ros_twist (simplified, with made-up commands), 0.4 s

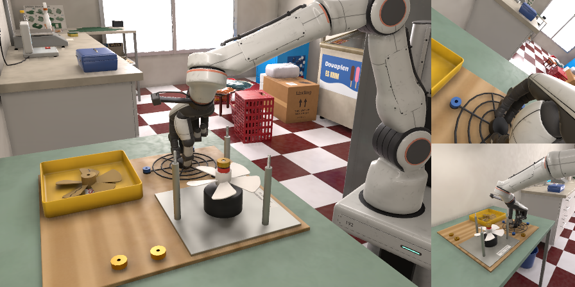R 465 -412 854, 0 0 -100, -42 -91 0, 29, tips 21 42 176, 33 92 177, 9 93 177, -14 57 90, -30 56 81. Base. Camera 1065 313 1272, -65 -66 -37, -71 70 0

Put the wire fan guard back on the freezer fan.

twist: {linear: {x: 0.000, y: 0.003, z: 0.110}, angular: {x: 0.00, y: 0.00, z: 0.00}}
gripper: {position: 0.014}
thumb: {thumb_x: -0.002, thumb_y: -0.009, thumb_z: 0.004}
index: {index_x: 0.000, index_y: 0.000, index_z: 0.000}
middle: {middle_x: 0.001, middle_y: 0.001, middle_z: 0.003}
ring: {ring_x: 0.000, ring_y: 0.002, ring_z: -0.016}
little: {little_x: -0.001, little_y: 0.004, little_z: -0.013}
cmd_vel: {linear: {x: 0.000, y: 0.000}, angular: {z: 0.000}}
